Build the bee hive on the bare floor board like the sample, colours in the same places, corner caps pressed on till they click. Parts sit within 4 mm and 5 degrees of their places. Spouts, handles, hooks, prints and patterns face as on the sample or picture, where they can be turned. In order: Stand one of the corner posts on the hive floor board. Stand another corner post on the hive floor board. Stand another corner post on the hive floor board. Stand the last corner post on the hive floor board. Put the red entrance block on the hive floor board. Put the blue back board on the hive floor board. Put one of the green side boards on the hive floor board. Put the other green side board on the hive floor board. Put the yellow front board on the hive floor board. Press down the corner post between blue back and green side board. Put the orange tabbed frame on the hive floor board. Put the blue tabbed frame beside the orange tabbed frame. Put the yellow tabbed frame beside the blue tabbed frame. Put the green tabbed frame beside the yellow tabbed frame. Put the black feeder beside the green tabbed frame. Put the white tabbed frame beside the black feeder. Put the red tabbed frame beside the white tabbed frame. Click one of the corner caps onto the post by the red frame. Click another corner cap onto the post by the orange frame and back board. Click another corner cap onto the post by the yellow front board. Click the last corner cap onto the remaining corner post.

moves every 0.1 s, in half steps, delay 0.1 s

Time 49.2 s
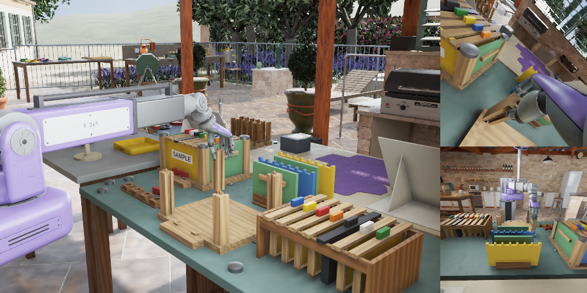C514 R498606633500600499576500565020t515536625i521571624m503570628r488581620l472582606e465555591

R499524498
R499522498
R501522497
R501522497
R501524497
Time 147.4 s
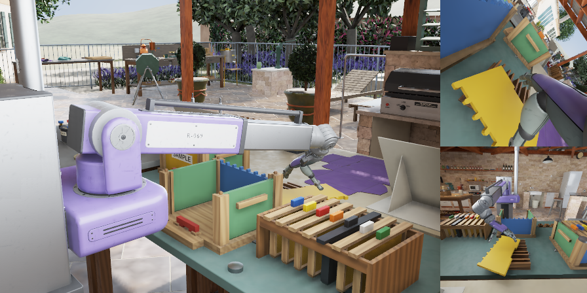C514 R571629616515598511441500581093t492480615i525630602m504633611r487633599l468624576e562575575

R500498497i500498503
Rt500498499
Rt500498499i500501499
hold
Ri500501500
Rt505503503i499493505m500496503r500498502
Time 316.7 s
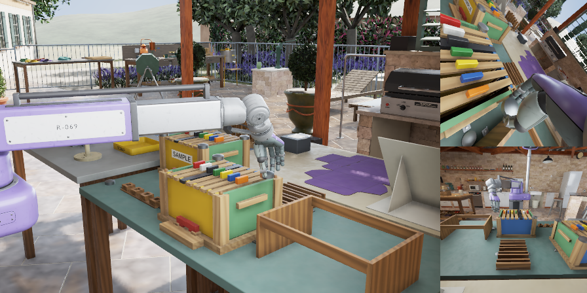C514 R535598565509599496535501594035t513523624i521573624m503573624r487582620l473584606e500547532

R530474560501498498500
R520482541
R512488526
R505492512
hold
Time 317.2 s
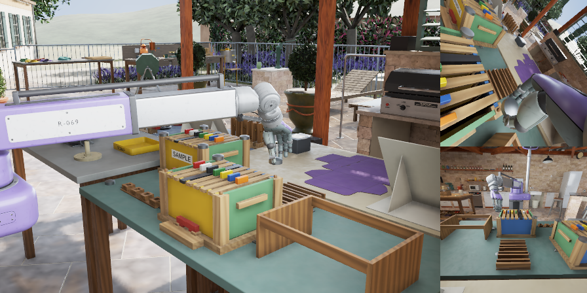C514 R542592579510599496533500594035t513523624i521573624m503573624r487583620l473584606e508543544

hold
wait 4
R498498496
hold
hold
hold
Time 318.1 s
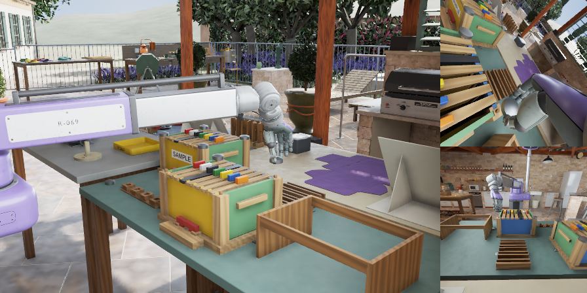C514 R543592579510599497533500594035t513523624i521573624m503573624r487583620l473584606e508543544

R498512499499500502500
R497526500496500505500
R497540500
R497542500497498503500
R498538499
R498528499
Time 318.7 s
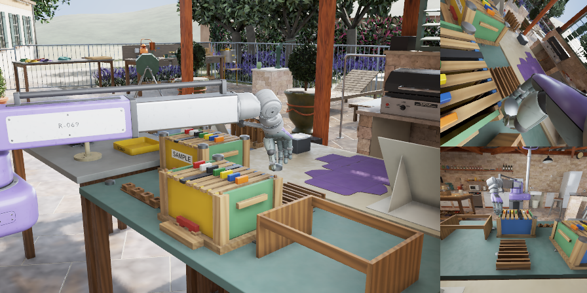C514 R542599579508600495533503594035t513523624i521573624m503573624r487583620l473584606e509548545

R497522497
R497516497
R498508496
hold
hold
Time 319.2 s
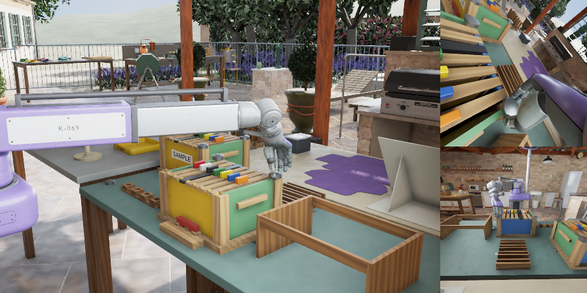C514 R542605579507600494533503595035t513524624i521573624m503573624r487583620l473584606e510553545

R498498499
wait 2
Rt503484499i500505500m500508500
Rt506478500i500508500m500507500
Rt509479499m501506499
Rt502492499i500506500m501506499
Rt497504498i500505499m500503499
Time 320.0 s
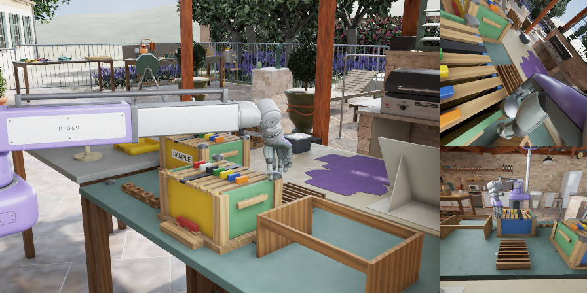C514 R542605579507600494533503594062t520504624i521581624m504580624r487583620l473584606e510553545

Rt495507499i500505499
Rt497506499i500505499
Rt499504500
Ri500501500m501500500
Ri500495500
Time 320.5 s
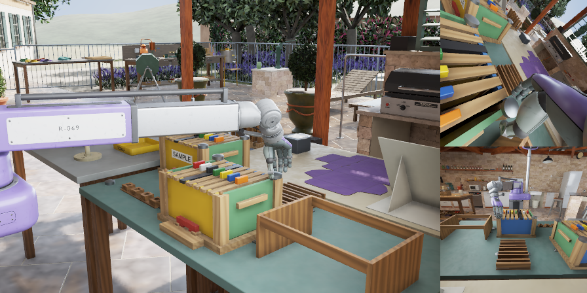C514 R542605579507600494533503594058t515512622i521587623m503582623r487582620l473584606e510553545

Ri500495500
Ri500498500
Ri500499500
R498494499
R498484499
R498474493
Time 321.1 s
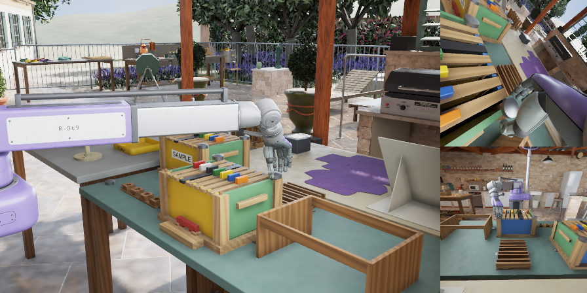C514 R542604579507600494533503594055t515513622i521583623m504582623r487583620l473584606e510553545

R496466483502500504500
R491472471505502507500
R489484461508502509500
R487496463509500511500
R491502471506500508500
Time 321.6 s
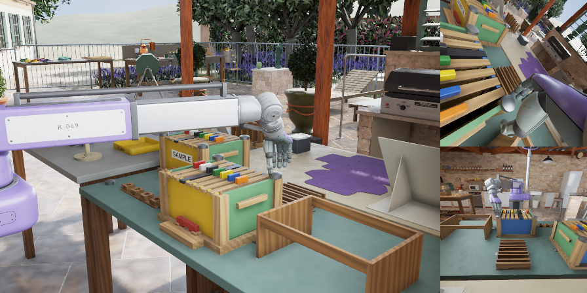C514 R541599574503600498533501594055t515513622i521583623m504582623r487582620l473584606e510549540

R495510485
R498522493502500501500
R498532496
R498538499
R497542497
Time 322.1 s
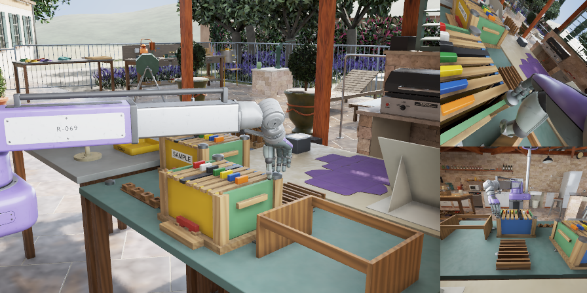C514 R540602571501600502533498594055t515513622i521583623m504583622r487583620l473584606e510552536

Ri499500500m500499501
R500538497
R501536498
Ri500499500
R503534500m500499501
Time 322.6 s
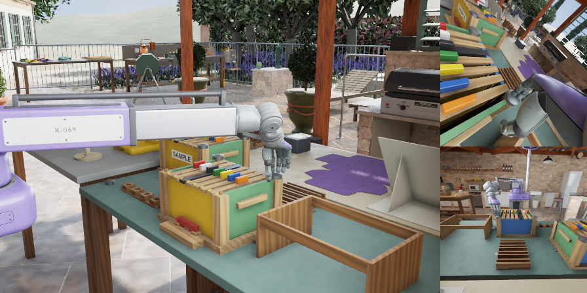C514 R539603571503600505533494594056t515513622i521583623m504584621r487583620l473584606e509554534

R501524498
R501508498
R501480498
R501452498489498504500i500499500
R500438487482492503500
R498450475473486503500
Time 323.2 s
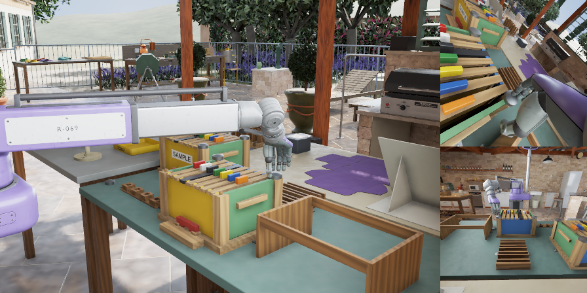C514 R540599571501600501533499594056t515513622i521583623m504583622r487583620l473584606e510549535

R499470465467480501500
R497488463466478500500
R496498462466476500500
R496500462464476498500
R497500461464476496500
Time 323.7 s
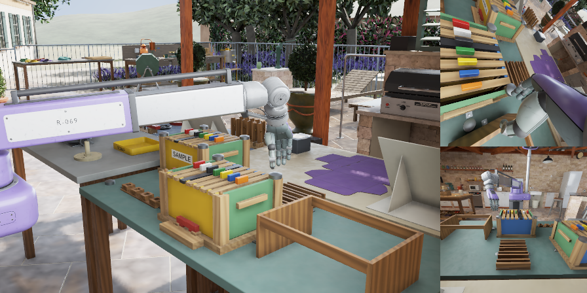C514 R540593563502597477518523596056t515512622i521583623m504583622r487583620l473584606e514539539

R496498462466478494500
R496500462466478494500
R494500461467478493500
R495500459465476491500
R494500461467476490500
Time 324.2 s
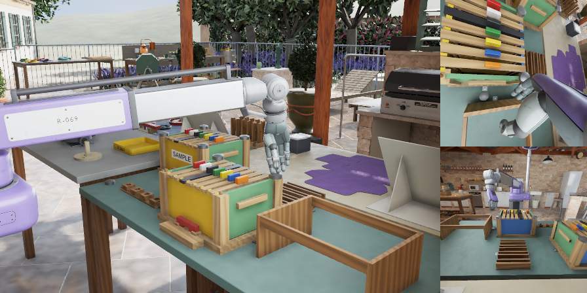C514 R539593553513586451502549587056t515512622i521583623m504583622r487583620l473584606e513537544

R494500461467478490500
R494502461468478491500
R494502461470478492500
R496502462470476495500
R496502462470478498500
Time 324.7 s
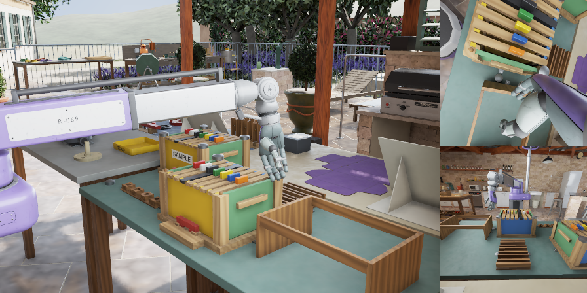C514 R539593542530569434491571570056t515512622i521583623m504583622r487583620l473584606e507539547

R496502465470478501500
R496500468472482502500
R497500473476484503500
R497500479480488504500
R497500482483490504500
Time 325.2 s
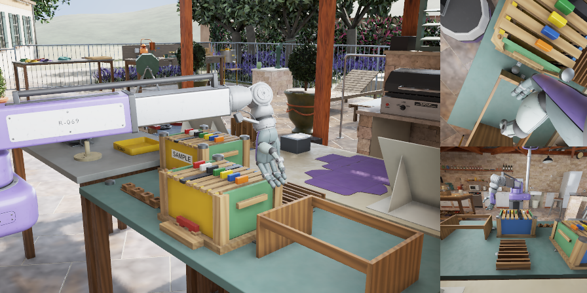C514 R539593534542553426480585549056t515512622i521583623m504583622r487583620l473584606e504543549

R498498487489494504500
R498500493
R498500496497500500500
hold
R498498499
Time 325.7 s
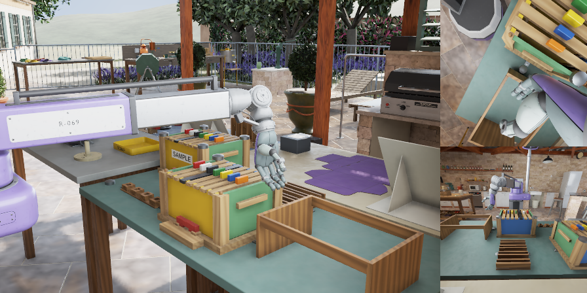C514 R539593532544547424476588541056t515512622i521583623m504583622r487583620l473584606e503545550

hold
hold
Rt504502500i500504500m500501500
Rt529518499i501520496m500512501r500505500l499501500
Rt550540488i503538487m500533498r499522497l497508497
Rt549561470i505548474m501553485r497538490l492521491
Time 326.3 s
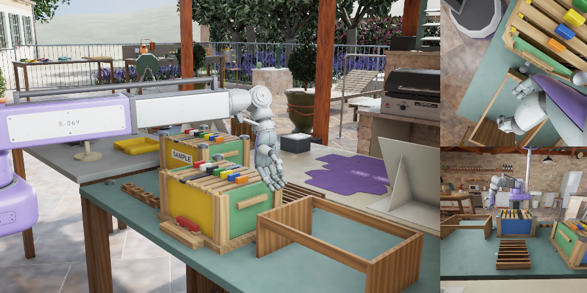C514 R539593532544547424476588540057t533521623i521595621m504590623r487585620l472585606e503545550

Rt520569457m501548479r496544481l490530481
Rt493556461r497533481l491526479
Rm500512490
Rt489513491i501503496m500507493r499509491
Rt493505498i501503496m500505495r499507493
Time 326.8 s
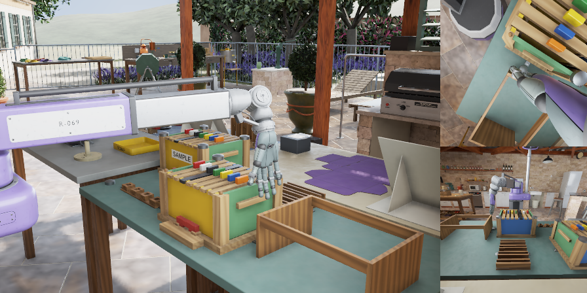C514 R539593532544547424476588540025t561601575i526637597m504645602r483636599l461619583e503545550

R498504499503498500500t496502501i501503496m500504496l500501498
R497516497
R497534495507498498500i500501499
R497552495511498496500r500500499
R495564493513498498500r500501499
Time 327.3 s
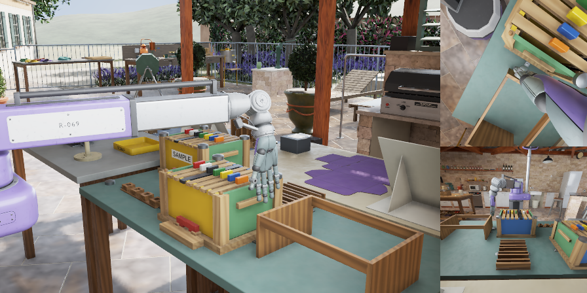C514 R539597531546549426476587543026t555604575i527640592m504650597r482642593l460620581e503548549

R495570493510498498500
R497570495507498498500
R497568497
R498564499
R498560499
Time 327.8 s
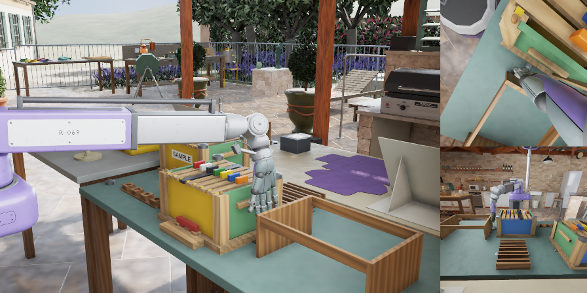C514 R538615531547552429477585548026t555604575i527640592m504650597r482642592l460620581e501561545

R498550499
R498536499
R498520499
hold
hold
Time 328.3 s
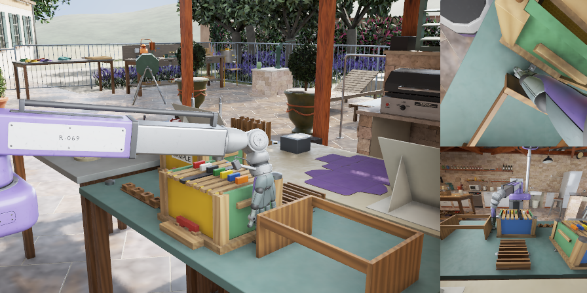C514 R538624531547552429477585548026t555604575i527640592m504650597r482642592l460620581e501570545

hold
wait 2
R498508499
R498516499
R497520495
R494518492
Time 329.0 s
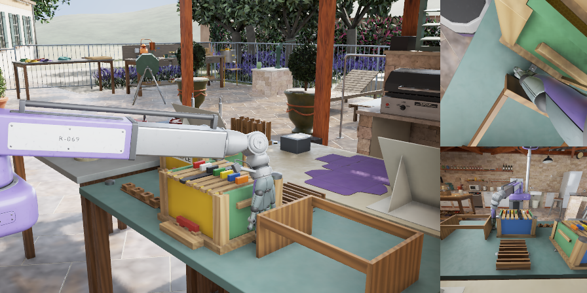C514 R538627531547553429477585548026t555604575i527640592m504650597r482642592l460620581e501572545

R485512487
R474508481m501501499
R467506471
R461504466m504501499
R457504464m506500500
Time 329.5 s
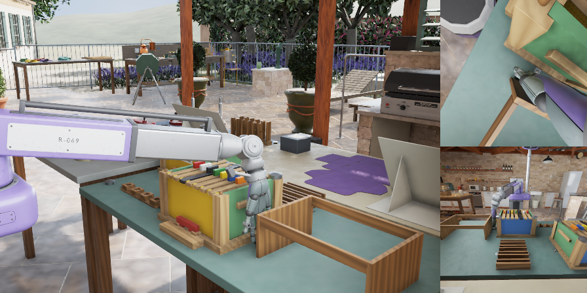C514 R533628527547554430478584550026t555604575i527640592m498650597r482642592l460620581e497573541

R457504464m507500500
R459504462m509500500
R459504462m510500500
R459504462m511500501
R459504462m512499501
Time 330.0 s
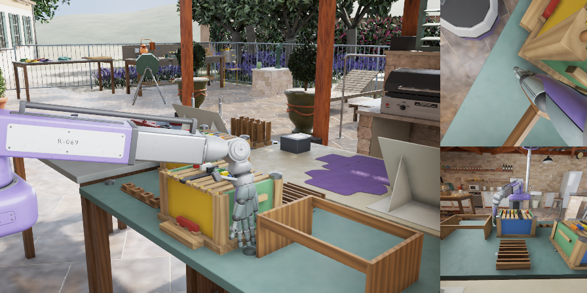C514 R524628519547554431478584550027t555604575i527640592m498650595r482642592l460620581e488573534

R460504461m512499501
R461504459m512499502
R460504458m513498502
R463504460m513498502
R469504466m512498501
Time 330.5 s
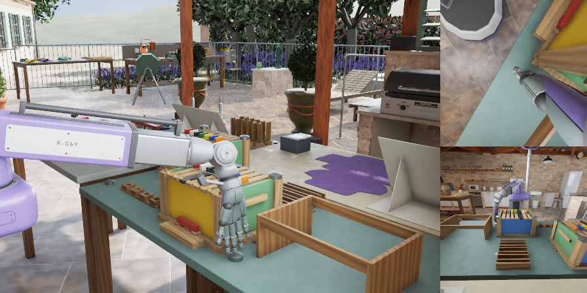C514 R515628510547555431478583551027t555604575i527640592m504650596r482642592l460620581e478573526

R478504473m510498501
R486504483
R494504492494498500500
R498504496m506499501
hold
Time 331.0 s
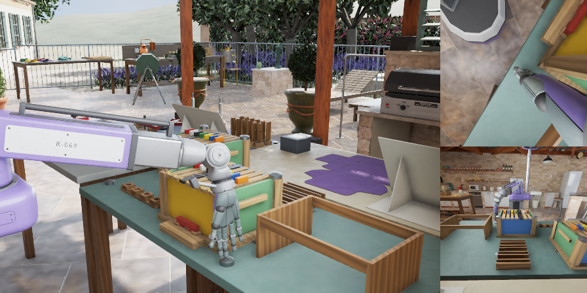C514 R511628507547555431477583550026t555604575i527640592m511649597r482642592l460620581e473572522

Rm504499501
Rm503499501
Rm502499501
R498498496m501500501
R498490496
R500476497m499500500
R500462500m494501499
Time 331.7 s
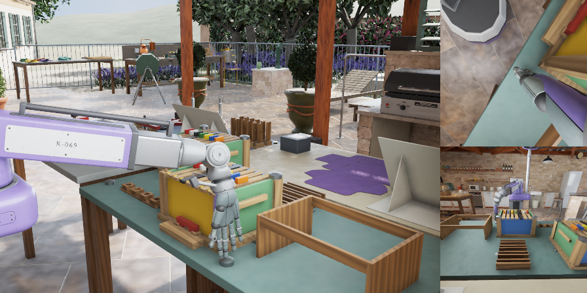C514 R511627506547554430477584549026t555604575i527640592m511649598r482642592l460620581e473572522

R500460500m494502498
R500468500m495501499
R498482499
hold
hold
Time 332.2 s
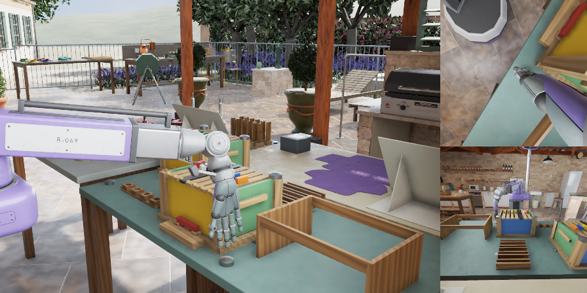C514 R511620506548553430477584548027t555604575i527640592m504650597r482642592l460620581e473566522

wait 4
R500500500
hold
hold
hold
Rt503498501i500498502m500499501
Rt518482511i498491510m500494506r500498502
Rt521454529i496479519m500484515r502490511l502497504
Rt500426543i495471522m500469521r503479519l505493509
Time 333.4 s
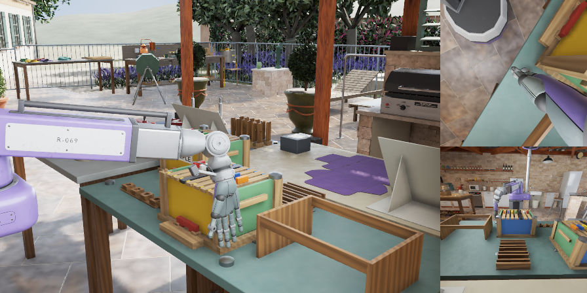C514 R511620506548553430477585548031t566595580i526635598m504646601r482641593l461620581e473566522

Rt458412539i496473517m500468518r504470523l508487513
Rt442429521m500474511l509485513
Rt457459504m500484504r502487507l506490508
Rt479480497r501492503l503494504
Rt492492497r501495502
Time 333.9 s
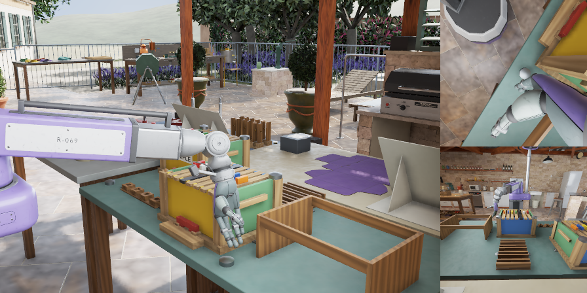C514 R511620506548553430477585548093t522495624i521604619m504608622r487610618l470603597e473566522

R500492500t495500498i500496501m500495500r500493501l501497502
R500478500t497505499i500493502m500492501r500492501l501495503
R499462502506504502500t498509500i500491503m500490501r500490500l501493504
R498446506510512506500t499510500i500492502m500489500r500489500l501493503
R497446510518518510500t500511500i500494502m500489500r500489500l501493503
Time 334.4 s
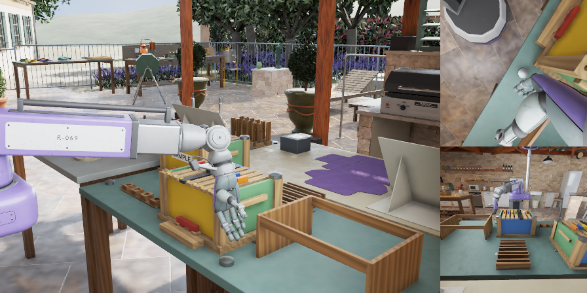C514 R511616507546555430477583550084t515498622i521596621m504597623r487597620l472596601e473563522

R495462515523524510500t500510500i500493502m500489500r500489500l500492503
R495482515528526511500t500510500i500492501m500495500r500496500
R495490515529528509500i500491501m499495500r500496500l500494502
R495494515531528510500t500499500i500496500r500497500l500499500
R493494515530528508500t500498500i500497500m500497500l500499500
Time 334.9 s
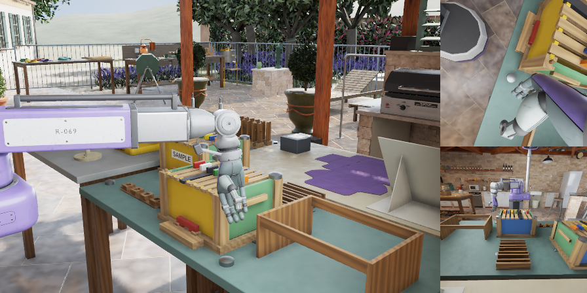C514 R509609511527572436483569570058t515512622i521584623m504585623r487586620l472586605e479553518

R494494513532528506500t500500499
R494494513531528503500t500500499i500499500l500501500
R494494513530528502500t501507499i500496500m500497499l500498501
R493494515531528500500t500500501i500499500m500499500l500505499
R491494513533526499500t500502500i500499500m500499500l500502499
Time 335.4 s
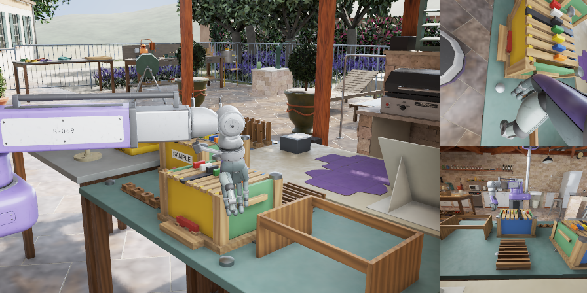C514 R507609515511587452499548588053t515513622i521581623m504582623r487584620l472586605e481551511

R492496512531526498500t500499500i500502500m500501500l500498501
R491496513531526498500
R491496513531528495500
R490498512531528492500
R490500512531528492500
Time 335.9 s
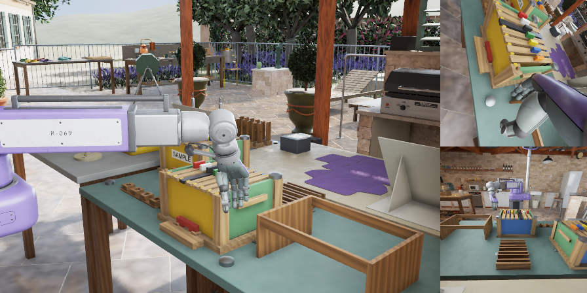C514 R505608519505597475521523595055t515513622i521582623m504582623r487584620l472584606e477552502

R490518512529526491500
R490550512528524489500
R492580509521518491500
R496596505512512495500
R499594502
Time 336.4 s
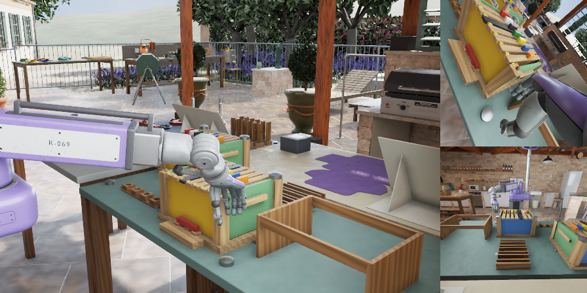C514 R503619523509599495540501592055t515513622i521583623m504582623r487584620l472584606e467563496

R497580500
R497560500
R498540499
R500524500
hold
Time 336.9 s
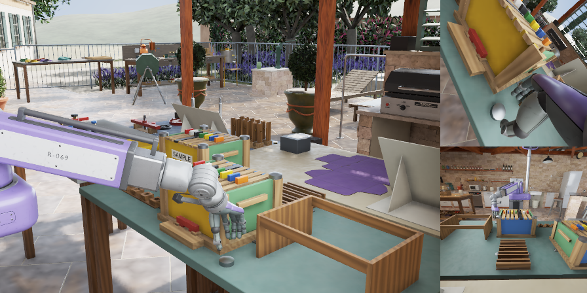C514 R503635523509599496541500591055t515513622i521583623m504582623r487584620l472584606e466578496

hold
hold
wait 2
R498508499
R501520498
R501536498498500499500
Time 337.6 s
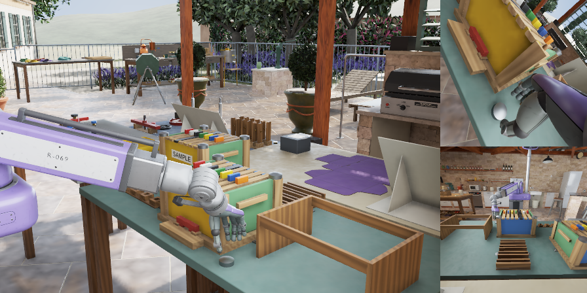C514 R503637523509599496541500591055t515513622i521583623m504582623r487584620l472584606e466579496

R500546500
R498544499
R498536499
R500526500
R500518500
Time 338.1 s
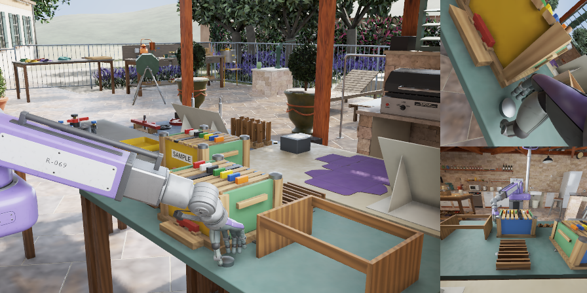C514 R503646523510599495541500591055t515513622i521583623m504582623r487584620l472584606e467587496

R500510500
hold
hold
hold
Rt500514500i500492500m500494501
Rt500518500i501495501m499495502
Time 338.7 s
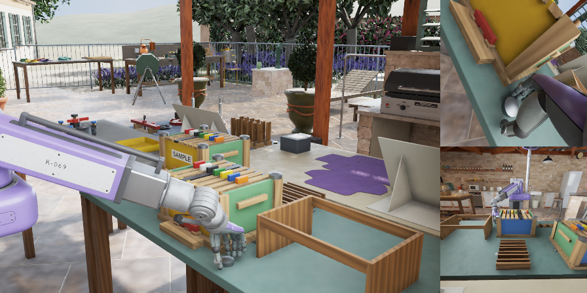C514 R504648523510599495541500591054t515513622i521582623m504582623r487584620l472584606e467589496

Ri501495500m499495501
Rt500509499i500495500m500493500
Rt500511498i500493500m500492500
Rt500511497i500495500
Rt500513497m500493499
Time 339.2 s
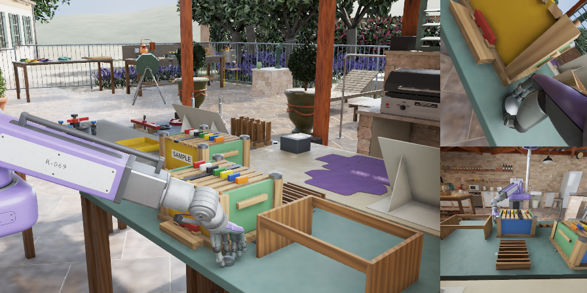C514 R504648523510599495541500591036t515526623i522577624m503576625r487584620l472584606e467589496

Rt500515497
Rt500516496
Rt499517496
hold
hold
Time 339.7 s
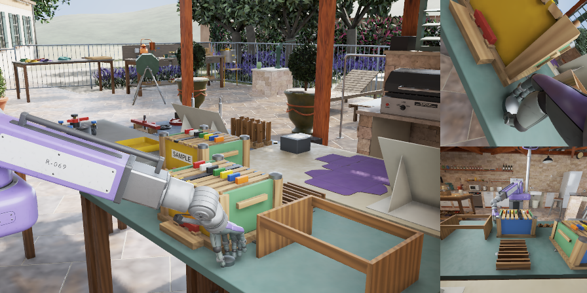C514 R504648523510599495541500591035t514528623i522578624m503578625r487584620l472584606e467589496

R498488499
R498472499500498500500
R500446500
R500424500500498500500
R500400500500496500500
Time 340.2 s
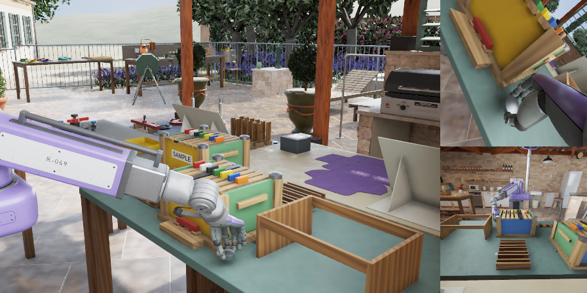C514 R504641523510599495541500591035t514529623i522579624m503578625r487584620l472584606e467585496

R498386499
R499380502502496501500
R498380506502496501500
R495384522500494500500
R490390539500494500500
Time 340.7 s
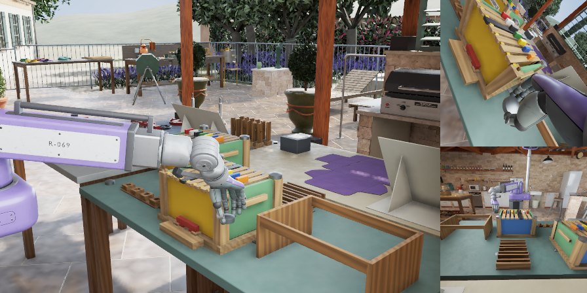C514 R503614524510599496537500593035t514529623i522579624m503578625r487584620l472584606e467564496

R487408555
R487426565502496501500
R486444562
R488458553500496500500
R490474539
